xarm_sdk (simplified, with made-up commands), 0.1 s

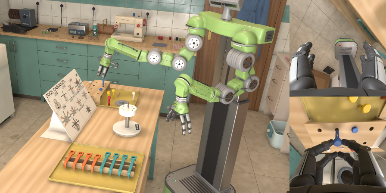R 558 -592 1012, 22 -16 -96, 63 77 2, 16, tips 18 -16 146, 18 16 146, -18 5 143, -18 -6 143. L 443 173 988, 0 0 -100, 0 -100 0, 126, tips 18 74 147, 18 -74 147, -18 -74 147, -18 74 147. Base. Camera 1369 1246 1809, -49 -76 -43, -85 52 7
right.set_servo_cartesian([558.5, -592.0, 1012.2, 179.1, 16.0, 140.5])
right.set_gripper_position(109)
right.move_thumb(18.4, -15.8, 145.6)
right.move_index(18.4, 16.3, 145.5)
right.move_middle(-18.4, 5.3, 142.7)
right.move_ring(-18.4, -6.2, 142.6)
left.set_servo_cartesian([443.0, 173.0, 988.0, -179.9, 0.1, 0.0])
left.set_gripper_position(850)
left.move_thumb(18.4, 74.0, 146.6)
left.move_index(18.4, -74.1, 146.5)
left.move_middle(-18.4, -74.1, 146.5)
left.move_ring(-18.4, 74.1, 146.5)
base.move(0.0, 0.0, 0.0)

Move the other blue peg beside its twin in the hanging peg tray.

right.set_servo_cartesian([557.9, -592.1, 1007.9, 179.1, 16.0, 140.6])
right.set_gripper_position(11)
right.move_thumb(18.4, -3.1, 140.5)
right.move_index(18.4, -2.3, 138.3)
right.move_middle(-18.4, -3.7, 138.6)
right.move_ring(-18.4, 2.3, 138.6)
left.set_servo_cartesian([443.0, 172.9, 988.0, -179.9, 0.0, 0.0])
